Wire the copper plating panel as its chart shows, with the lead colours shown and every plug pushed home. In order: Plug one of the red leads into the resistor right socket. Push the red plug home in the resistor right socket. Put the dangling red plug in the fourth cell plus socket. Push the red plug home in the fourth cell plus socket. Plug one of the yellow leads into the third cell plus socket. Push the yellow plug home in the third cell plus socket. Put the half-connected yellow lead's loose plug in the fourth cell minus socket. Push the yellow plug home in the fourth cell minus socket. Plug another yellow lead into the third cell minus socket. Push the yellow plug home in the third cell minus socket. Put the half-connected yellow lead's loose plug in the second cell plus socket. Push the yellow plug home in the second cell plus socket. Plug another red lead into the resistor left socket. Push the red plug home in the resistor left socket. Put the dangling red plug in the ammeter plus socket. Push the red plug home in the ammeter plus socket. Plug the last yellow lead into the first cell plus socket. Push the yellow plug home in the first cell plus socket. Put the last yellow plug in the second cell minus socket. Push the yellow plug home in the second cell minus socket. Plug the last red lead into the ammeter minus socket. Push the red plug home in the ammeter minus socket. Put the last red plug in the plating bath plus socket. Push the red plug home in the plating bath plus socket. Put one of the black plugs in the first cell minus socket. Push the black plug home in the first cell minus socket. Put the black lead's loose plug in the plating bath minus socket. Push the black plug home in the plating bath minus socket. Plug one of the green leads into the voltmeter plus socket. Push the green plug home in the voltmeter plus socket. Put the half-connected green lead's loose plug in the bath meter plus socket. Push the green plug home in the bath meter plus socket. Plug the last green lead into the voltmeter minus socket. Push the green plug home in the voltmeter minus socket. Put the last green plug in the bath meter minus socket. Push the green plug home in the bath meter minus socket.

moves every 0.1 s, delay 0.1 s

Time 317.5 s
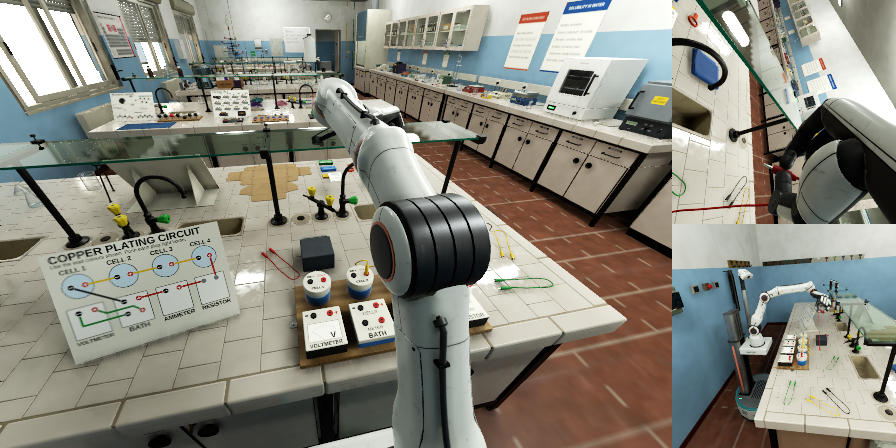C536 R540573440566574508517475595000t524552654i526578656m509564589r485561579l469559572e522548302

R497459499491480476500
R499458498491481475500
R512454494493488479500
R530450489495498487500
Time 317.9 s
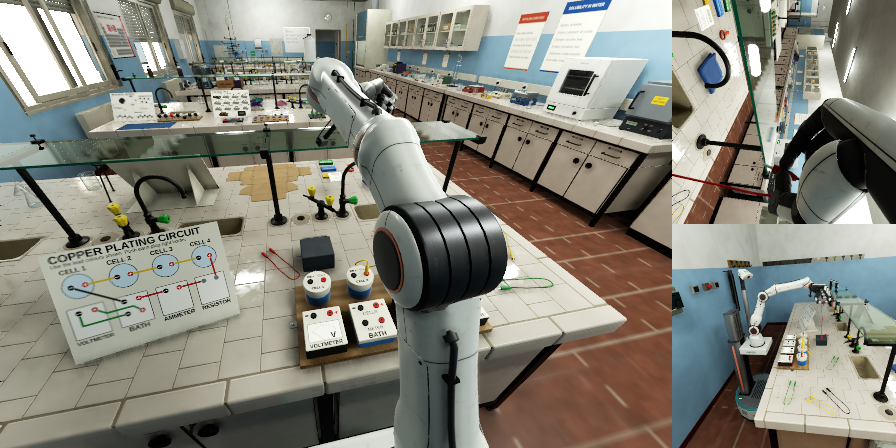C536 R540553440585548522481489598000t524552654i526578656m509564589r485561579l469559572e523546297

R546452485497507498500
R555458481500513506500
R559470475502516511500
R560482469502518513500
